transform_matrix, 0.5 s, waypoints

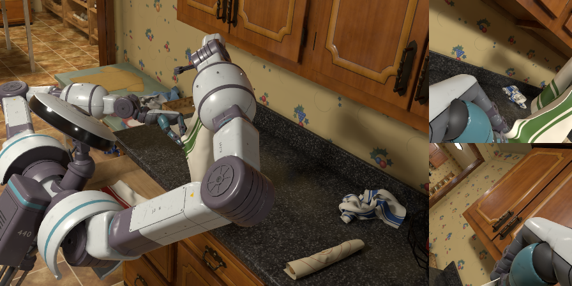R 629 -14 1430, 57 35 -75, 43 65 63, 0, tips 14 55 152, 30 59 154, 6 68 156. L 613 146 1096, -5 -88 -47, -99 12 -12, 0, tips 20 -51 153, 30 -63 155, 6 -60 154. Base. Camera -305 -1171 1957, 55 68 -47, 79 -60 6
right matrix: -0.704 0.429 0.566 0.629 0.677 0.647 0.352 -0.014 -0.215 0.630 -0.746 1.430; gripper: 0.000; thumb: 0.014 0.055 0.152; index: 0.030 0.059 0.154; middle: 0.006 0.068 0.156
left matrix: -0.165 -0.985 -0.046 0.613 -0.461 0.118 -0.879 0.146 0.872 -0.124 -0.474 1.096; gripper: 0.000; thumb: 0.020 -0.051 0.153; index: 0.030 -0.063 0.155; middle: 0.006 -0.060 0.154
base: 0.000 0.000 0.000

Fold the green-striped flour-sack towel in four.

right matrix: -0.628 0.525 0.574 0.621 0.761 0.571 0.309 -0.023 -0.165 0.631 -0.758 1.393; thumb: 0.026 0.086 0.137; index: 0.028 0.039 0.144; middle: 0.007 0.053 0.149
left matrix: -0.235 -0.970 0.064 0.610 -0.620 0.098 -0.779 0.206 0.749 -0.223 -0.624 1.103; thumb: 0.025 -0.084 0.138; index: 0.028 -0.039 0.143; middle: 0.007 -0.051 0.149
